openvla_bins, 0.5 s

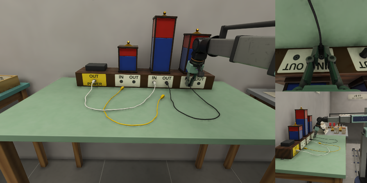R 302 -49 804, -4 76 64, -100 -2 -3, 13. Camera 310, 3 -92 -39

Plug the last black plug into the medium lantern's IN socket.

128 124 139 130 128 128 0
